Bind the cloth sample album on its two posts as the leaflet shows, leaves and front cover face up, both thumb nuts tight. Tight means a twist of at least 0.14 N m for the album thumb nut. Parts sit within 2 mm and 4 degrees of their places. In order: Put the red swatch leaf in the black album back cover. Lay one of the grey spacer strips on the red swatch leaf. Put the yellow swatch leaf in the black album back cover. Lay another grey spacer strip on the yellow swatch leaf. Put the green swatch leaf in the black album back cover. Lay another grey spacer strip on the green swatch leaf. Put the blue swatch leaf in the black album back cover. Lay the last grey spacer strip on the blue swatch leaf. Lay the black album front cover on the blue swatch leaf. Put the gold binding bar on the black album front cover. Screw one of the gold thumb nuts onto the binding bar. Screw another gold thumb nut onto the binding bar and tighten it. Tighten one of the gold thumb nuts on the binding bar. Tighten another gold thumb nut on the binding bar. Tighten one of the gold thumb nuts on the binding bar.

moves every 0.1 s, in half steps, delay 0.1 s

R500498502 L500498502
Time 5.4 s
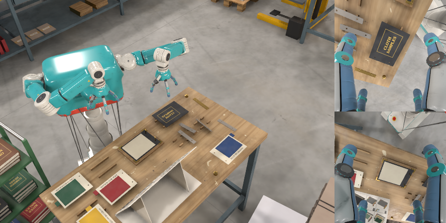C545 R402798564500600501594500535126t500427623i572500623m500572623r428500623e340775544 L479808603500600499406499465126t500573623i573500623m500427623r427500623e503784665

B500500503
B500500512
B500500525
B500501538
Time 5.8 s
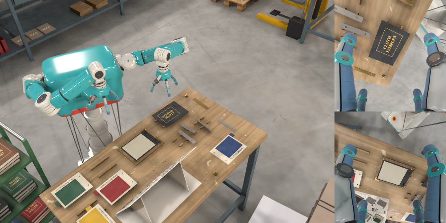C545 R403798564500600501593500536126t500427623i572500623m500572623r428500623e341775543 L479808605500600499407500464126t500573623i573500623m500427623r427500623e503784667

B500502548
L500498502 B500503557
R502498500 B500504565
L498496504 B501506571
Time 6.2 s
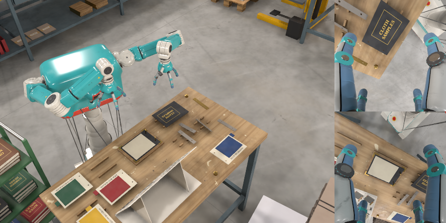C545 R413798571500600501587500550126t500427623i572500623m500572623r428500623e353775542 L482808623500600499413500450126t500573623i573500623m500427623r427500623e497784685

B500508574
B500511574
L500498500 B500513574
B500515572
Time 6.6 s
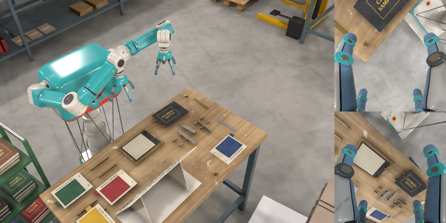C545 R426798584499600501573500568126t500427623i572500623m500572623r428500623e373775541 L481808650500600499427500432126t500573623i573500623m500427623r427500623e481783714

B499518564
B499521559
B499523554
B499524547
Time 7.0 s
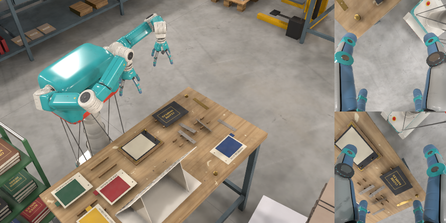C545 R434798596499600501559500581126t500427623i572500623m500572623r428500623e392775545 L475808672500600499441499419126t500573623i573500623m500427623r427500623e463783736

B499526538
L500496498 B500527531
B501528521
B507529507
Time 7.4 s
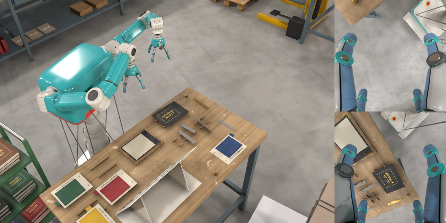C545 R436798603499600501551500586126t500427623i572500623m500572623r428500623e400775548 L471808682500600499449499414126t500573623i573500623m500427623r427500623e451784745

B520529493
L504498500 B537528462
R511502489 B549526439
L511500487 B556525428
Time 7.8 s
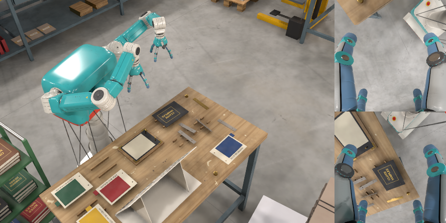C545 R444798599500600500550500586126t500427623i572500623m500572623r428500623e408775546 L479808678501600499449499414126t500573623i573500623m500427623r427500623e455784744

R498496500 B558523424
B555521429
B547519436
L498496498 B535518446
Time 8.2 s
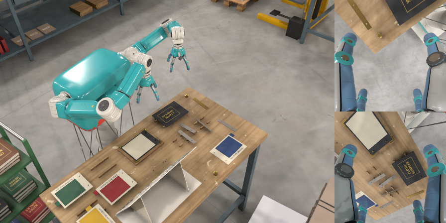C545 R458798577499600501561500579126t500427623i572500623m500572623r428500623e415775529 L503808651500600499439500421126t500573623i573500623m500427623r427500623e487784719

B520517460
hold
L491496507
hold
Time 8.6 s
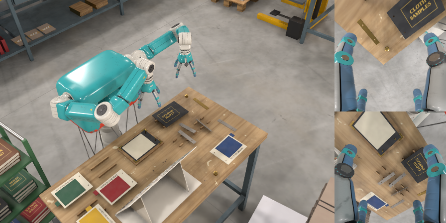C545 R460798569499600501567500574126t500427623i572500623m500572623r428500623e415775523 L510808639500600499433500426126t500573623i573500623m500427623r427500623e503784706

hold
hold
hold
hold
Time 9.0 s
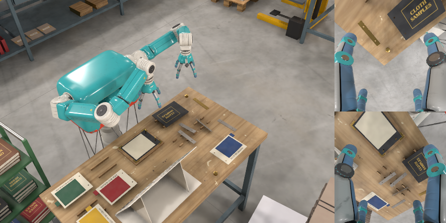C545 R460798568499600501568500574126t500427623i572500623m500572623r428500623e414775522 L511808638500600499432500426126t500573623i573500623m500427623r427500623e504784705

hold
hold
B500500500
L498502498500504500500
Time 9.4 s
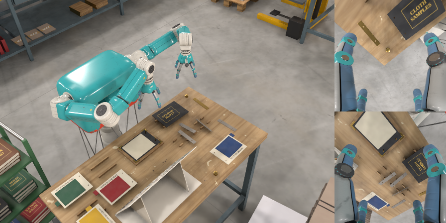C545 R460798568499600501568500574126t500427623i572500623m500572623r428500623e414775522 L511808638500600499432500426126t500573623i573500623m500427623r427500623e504784705

L495518486500516500500e509510491
L491540469500532500500e516516481
L484558453500548502500e525524466
L475568446500560502500e530532455
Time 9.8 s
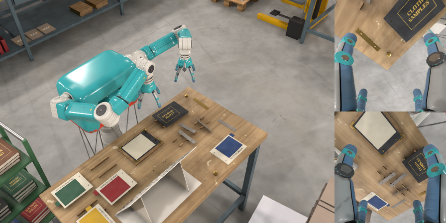C545 R460798568499600501568500574126t500427623i572500623m500572623r428500623e414775522 L509815633500600500421500439126t500573623i573500623m500427623r427500623e506786702

L465570443500568500500e530530455
L459566447500568498500e526522454
L460554455500560500500e523520458
L467538469498544500500e515516465
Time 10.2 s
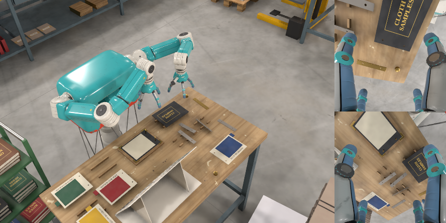C545 R460798568499600501568500574126t500427623i572500623m500572623r428500623e414775522 L502830621500600501401500483126t500573623i573500623m500427623r427500623e512792692

L481520484498524500500e506506481
hold
L496498502500502500500
hold
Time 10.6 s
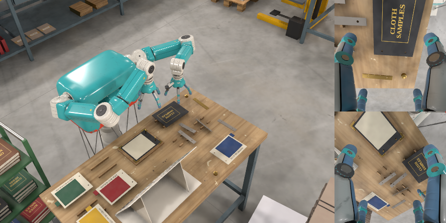C545 R460798568499600501568500574126t500427623i572500623m500572623r428500623e414775522 L498834618500600500400500499126t500573623i573500623m500427623r427500623e514794688

hold
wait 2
L498494502
L498492502
hold
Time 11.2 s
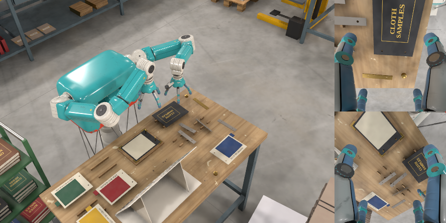C545 R460798568499600501568500574126t500427623i572500623m500572623r428500623e414775522 L498834618500600500400500499126t500573623i573500623m500427623r427500623e514794688

hold
hold
Li502500499r498500499
Li508500496r492500496
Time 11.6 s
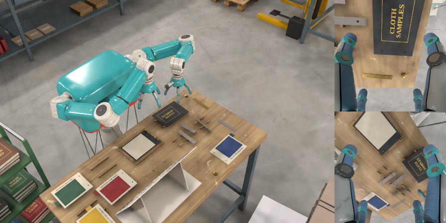C545 R460798568499600501568500574126t500427623i572500623m500572623r428500623e414775522 L498834618500600500400500499126t500573623i573500623m500427623r427500623e514794688

Li514500492r486500492
Li519500488r481500488
hold
Li511500492r489500492
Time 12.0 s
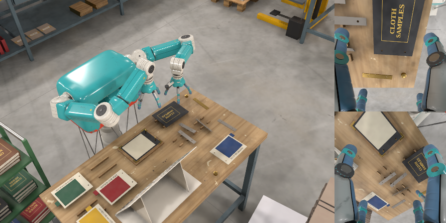C545 R460798568499600501568500574126t500427623i572500623m500572623r428500623e414775522 L498834618500600500400500499126t500573623i585500617m500427623r415500617e514794688

hold
hold
hold
Ri502500499r498500499
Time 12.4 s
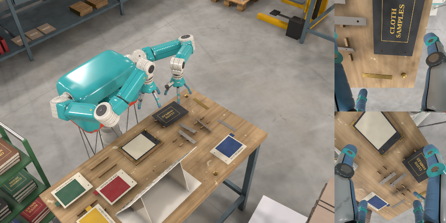C545 R460798568499600501568500574126t500427623i572500623m500572623r428500623e414775522 L498834618500600500400500499126t500573623i595500609m500427623r405500609e514794688

Ri509500496r491500496
Ri512500494r488500494
Ri519500488r481500488
Ri515500490r485500490
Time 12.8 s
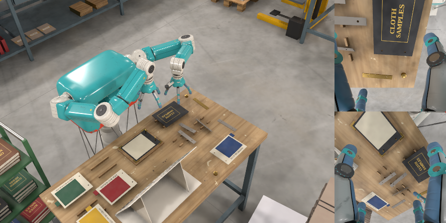C545 R460798568499600501568500574126t500427623i579500620m500572623r421500620e414775522 L498834618500600500400500499126t500573623i596500609m500427623r404500609e514794688

Ri511500492r489500492
Ri506500495r494500495
hold
Lt500499500m500501500
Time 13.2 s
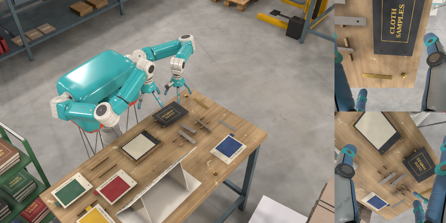C545 R460798568499600501568500574126t500427623i595500610m500572623r405500610e414775522 L498834618500600500400500499126t500573623i596500609m500427623r404500609e514794688

R496506498500492500500 Lt500491500m500509500
R491524493500478500500e490504481 Lt500488500m500512500
R483552483500454500500e477502460 Lt500489500m500511500
R474578474500430498500e463500443 Lt500492500m500511500
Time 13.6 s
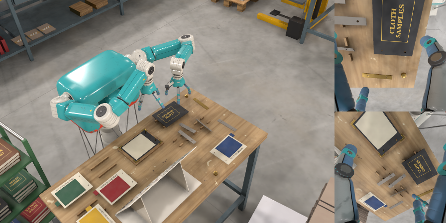C545 R459801567499600501562500578126t500427623i596500609m500572623r404500609e413776520 L498834618500600500400500499116t500565624i596500609m500435624r404500609e514794688

R469598466500412498500e461512439 Lt500494500m500511500
R467610463498404500500e467548441 Lt500495500m500511500
R465612463498402500500e474572448 Lt500495500m500511500
R465612465500402500500e470578450 Lt500494500m500511498
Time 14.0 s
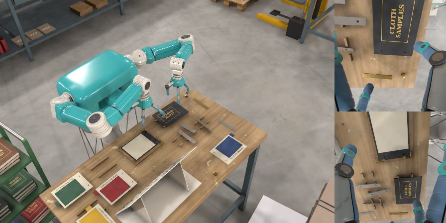C545 R453821560500600500507500600126t500427623i596500609m500572623r404500609e406780508 L498834618500600500400500499093t500555624i596500609m500448623r404500609e514794688

R467608465500406500500 Lt500492500m500511495
R469602466498412500500 Lt500492500m500512491
R478570478498436500500 Lt500492499m500512490
R489528491498470500500 Lt500493496m500511492
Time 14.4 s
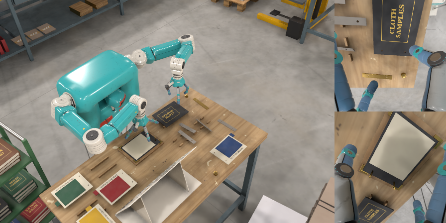C545 R446845553500600500441500581126t500427623i596500609m500572623r404500609e399796498 L498834618500600500400500499071t500547624i596500609m500462619r404500609e514794688

Lt500491493m500510496
R498496502500500500500 Lt500490491m500503499
Lt500488491m500504499
R498496498 L500498498500498500500t500490494m500503500
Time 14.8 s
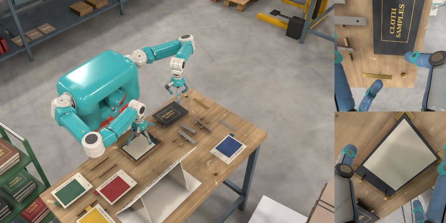C545 R445850552500600500431500572126t500427623i596500609m500572623r404500609e398799497 L498834618500600500400500499048t500536617i596500609m500474611r404500609e514794688

R493496483 L503504486500492498500t500493497
R481496463 L509514467498484496500t500496500m500501500
R466498433 L517528436495468492500t500502502i499500501m500507497r501500501
R454498405 L525542410493456489500t500506501i501500500m500501500r499500500
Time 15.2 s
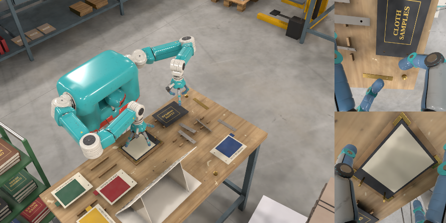C545 R443850548500600500431500572126t500427623i596500609m500572623r404500609e394799495 L499836615501600499400501493035t500525611i596500609m500476611r404500609e515796684

R447498390 L529548395491448487500t500498499
R442498384 L531550391489446487500m500497501
R442498384 L531550393487446487500
R442498384498498500500 L528548399487450487500i501500499r499500499
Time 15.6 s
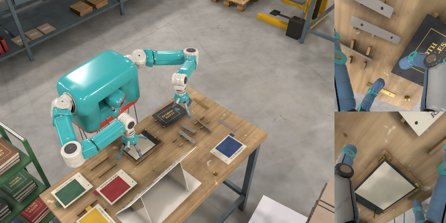C545 R432850526500600501431500572126t500427623i596500609m500572623r404500609e373799483 L506846594510599496410507458034t500526611i596500609m500478611r404500609e519806665

R442498384 L522534422489462491500t500499500
R442498384e405484490 L514522449492474495500
R443496388500500502500e411480495 L506508477494486497500
R447498396 L501500494
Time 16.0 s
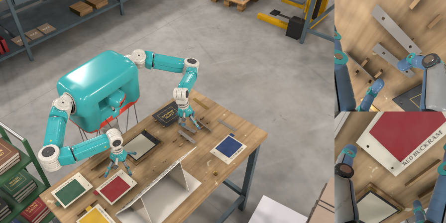C545 R420850500500600500430500572126t500427623i596500609m500572623r404500609e351796479 L510855576517598493426508433033t500524611i595500610m500477611r405500610e518812650

R457498417
R471496442
R486496471
R495496492
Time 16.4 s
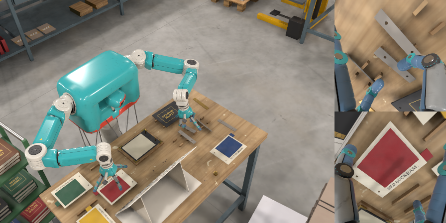C545 R411851482500600501430499572126t500427623i596500609m500572623r404500609e339794479 L511855575518598492428508432033t500523611i595500610m500477611r405500610e518812650

R498496500
hold
hold
hold
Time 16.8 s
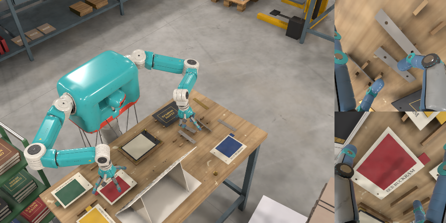C545 R410850481500600500430500572126t500427623i596500609m500572623r404500609e338794479 L511855575518598492428508432033t500523611i595500610m500477611r405500610e518812650

hold
R498494502
hold
hold
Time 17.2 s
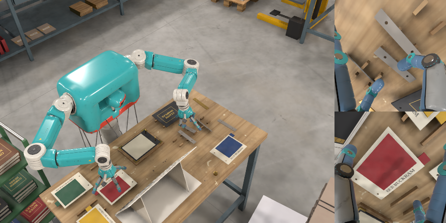C545 R410850481500600500430500572126t500427623i596500609m500572623r404500609e338794479 L511855575518598492428508432033t500523611i595500610m500477611r405500610e518812650

hold
R503516508
R507538515
R510560519500498500500
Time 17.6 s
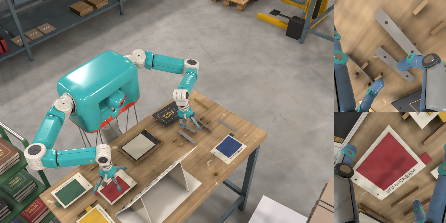C545 R411853482500600500430500572126t500427623i596500609m500572623r404500609e338795479 L511855576518598492428508432033t500523611i595500610m500477611r405500610e518812650

R511568517
R507560511
R502542506
R500526502
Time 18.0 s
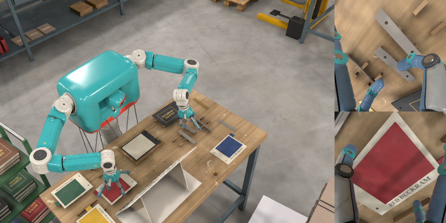C545 R413866485500600500430499571126t500427623i596500609m500572623r404500609e341802479 L511855575518598492428508432033t500523611i595500610m500477611r405500610e518812650

R498516500
R498506500
hold
hold
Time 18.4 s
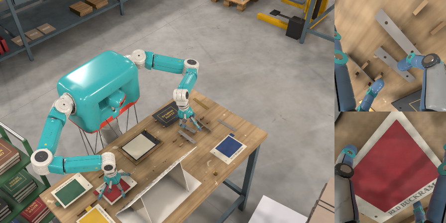C545 R413870485500600500430500571126t500427623i596500609m500572623r404500609e342804479 L511855575518598492428508432033t500523611i595500610m500477611r405500610e518812650

Rt500504500m500496500
Rt500505500m500495500
Rt500505500m500497500
Rt500505502m500492503
Rt500516505i496500503m500475506r504500503
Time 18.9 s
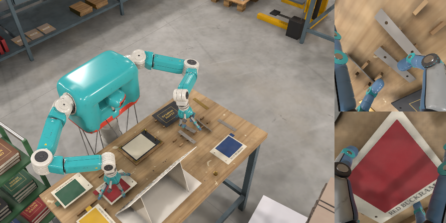C545 R413870485500600500430500571126t500430623i596500609m500571622r404500609e342804479 L511855575518598492428508432033t500523611i595500610m500477611r405500610e518812650

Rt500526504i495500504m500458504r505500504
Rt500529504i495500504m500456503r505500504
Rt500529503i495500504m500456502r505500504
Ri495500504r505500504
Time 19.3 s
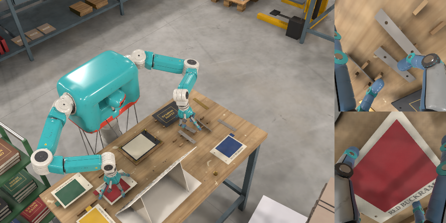C545 R413870485500600500430500571124t500431624i591500612m500569624r409500612e342804479 L511855575518598492428508432033t500523611i595500610m500477611r405500610e518812650

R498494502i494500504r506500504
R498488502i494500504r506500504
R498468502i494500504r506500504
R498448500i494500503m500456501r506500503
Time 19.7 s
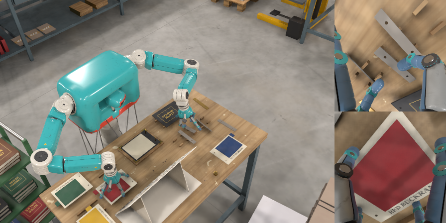C545 R412869485500600500430500571124t500432624i585500617m500569624r415500617e341804479 L511855575518598492428508432033t500523611i595500610m500477611r405500610e518812650

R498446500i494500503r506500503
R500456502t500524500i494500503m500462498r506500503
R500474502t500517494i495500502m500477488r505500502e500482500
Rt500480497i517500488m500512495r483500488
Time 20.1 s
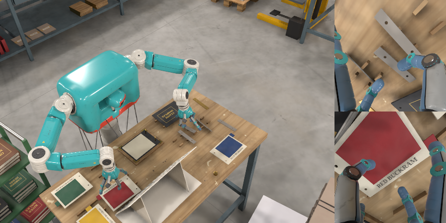C545 R413859485500600500430500571051t500461626i578500620m500526625r422500620e341800479 L511855575518598492428508432033t500523611i595500610m500477611r405500610e518812650

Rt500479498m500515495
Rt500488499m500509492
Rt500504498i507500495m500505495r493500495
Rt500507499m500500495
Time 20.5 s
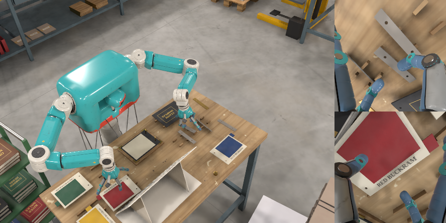C545 R413859485500600500430500571070t500448624i594500610m500531615r406500609e341798479 L511855575518598492428508432033t500523611i595500610m500477611r405500610e518812650

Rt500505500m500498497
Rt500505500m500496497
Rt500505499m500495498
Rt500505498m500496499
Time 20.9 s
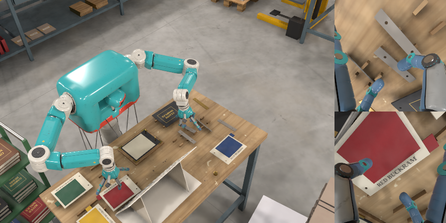C545 R413859485500600500430500571061t500455623i596500608m500530612r404500608e341798479 L511855575518598492428508432033t500523611i595500610m500477611r405500610e518812650

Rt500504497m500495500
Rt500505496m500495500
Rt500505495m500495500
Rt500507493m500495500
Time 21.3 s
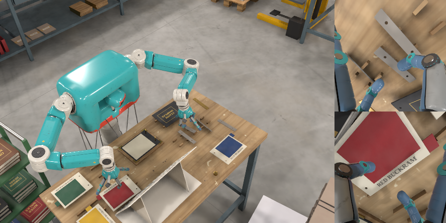C545 R413859485500600500430500571050t500461619i596500609m500525611r404500608e341798479 L511855575518598492428508432033t500523611i595500610m500477611r405500610e518812650

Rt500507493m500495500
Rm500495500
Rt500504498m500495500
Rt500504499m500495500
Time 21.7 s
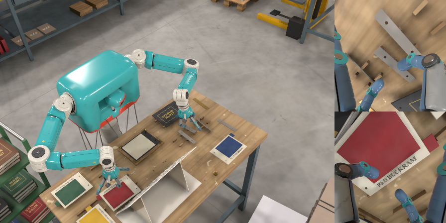C545 R413859485500600500430500571037t500469612i596500609m500519611r404500608e341798479 L511855575518598492428508432033t500523611i595500610m500477611r405500610e518812650

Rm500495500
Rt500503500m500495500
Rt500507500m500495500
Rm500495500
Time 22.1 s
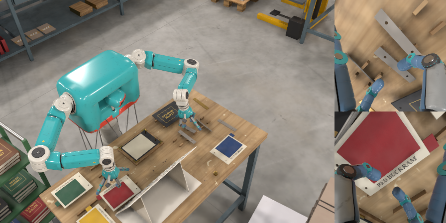C545 R413859485500600500430500571027t500473611i596500609m500514611r404500608e341798479 L511855575518598492428508432033t500523611i595500610m500477611r405500610e518812650

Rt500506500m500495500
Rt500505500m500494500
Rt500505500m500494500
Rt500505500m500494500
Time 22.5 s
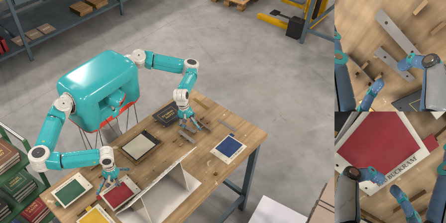C545 R413859485500600500430500571013t500481612i596500609m500508612r404500608e341798479 L511855575518598492428508432033t500523611i595500610m500477611r405500610e518812650

Rt500505499m500496499
Rt500505499
R498496502t500503500m500507500
R495500510t500493500m500518500
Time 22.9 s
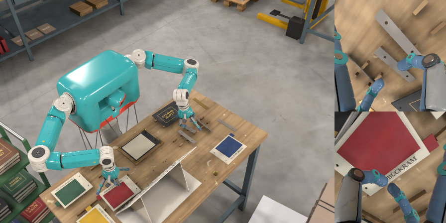C545 R413859485500600500430500571003t500487611i596500609m500503611r404500608e341798479 L511855575518598492428508432033t500523611i595500610m500477611r405500610e518812650

R492506521t500483501m500523500
R491514531500502498500t500481504m500529507
R489518539t500477511m500529512
R489512531500502500500t500473510m500529510
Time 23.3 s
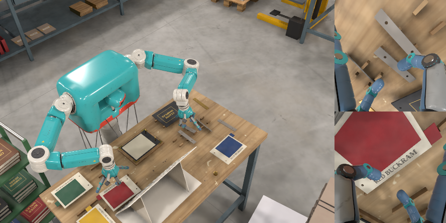C545 R411862491501600500430500572054t500467616i596500609m500534618r404500608e340800479 L511855575518598492428508432033t500523611i595500610m500477611r405500610e518812650

R494504519t500472507m500529505
R497500508t500472502m500528501
Rt500480500m500519500
Rm500512499
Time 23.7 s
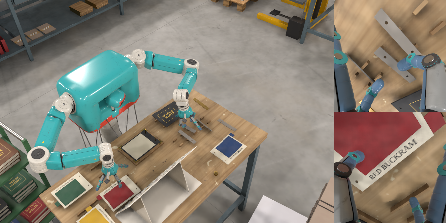C545 R410863493500600500431500572116t500435624i596500609m500565624r404500608e340800479 L511855575518598492427508432033t500523611i595500610m500477611r405500610e518812650

Rt500495500
R500500500t500498500
R500506500
R498514502
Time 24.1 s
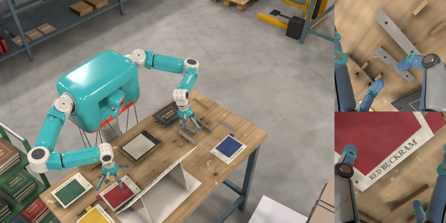C545 R410864493500600500431500572126t500427623i596500609m500573623r404500608e340800479 L511855575518598492427508432033t500523611i595500610m500477611r405500610e518812650

R498516502
R498512502
R496506504
R491502509
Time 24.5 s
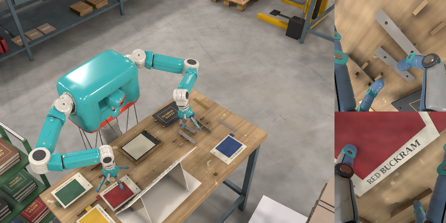C545 R410867493500600500431500572126t500427623i596500609m500573623r404500608e340802479 L511855575518598492427508432033t500523611i595500610m500477611r405500610e518812650

R485500515
R481498518
R483496517
R489488509500502500500t500502501
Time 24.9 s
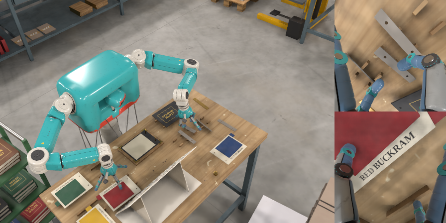C545 R407868496500600500431500572126t500426623i596500609m500573623r404500608e338802479 L511855575518598492427508432033t500523611i595500610m500477611r405500610e518812650

R496480500
R508478475500502500500
R520482450500504500500
R529486437500508500500t500499500
